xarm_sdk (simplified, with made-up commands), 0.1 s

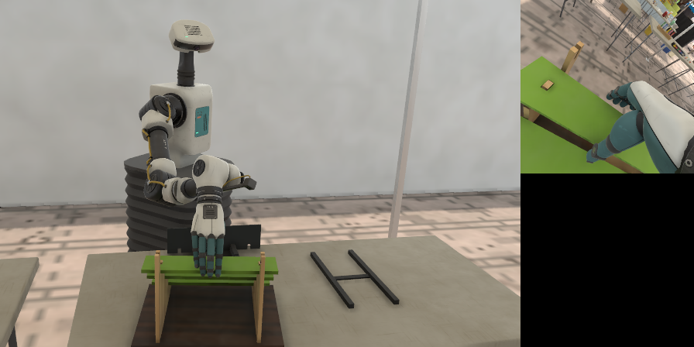R 540 -593 204, 1 0 -100, 57 -82 0, 94, tips 15 -8 124, 21 101 126, 3 101 126, -13 102 122, -27 98 106. Base. Camera 1139 -1499 746, -45 85 -28, 87 49 5
arm.set_servo_cartesian([539.6, -592.9, 204.3, 179.7, -0.4, 34.6])
arm.set_gripper_position(830)
arm.move_thumb(15.4, -7.7, 124.4)
arm.move_index(21.2, 101.1, 125.6)
arm.move_middle(3.4, 101.0, 125.7)
arm.move_ring(-12.8, 101.9, 121.8)
arm.move_little(-27.0, 97.8, 105.6)
base.move(0.0, 0.0, 0.0)

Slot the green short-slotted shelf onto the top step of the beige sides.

arm.set_servo_cartesian([532.9, -583.6, 224.6, 179.8, -0.4, 34.3])
arm.set_gripper_position(832)
arm.move_thumb(15.4, -8.3, 124.8)
arm.move_index(21.1, 101.7, 125.5)
arm.move_middle(3.5, 101.0, 125.5)
arm.move_ring(-12.8, 102.0, 121.8)
arm.move_little(-27.7, 101.1, 103.8)
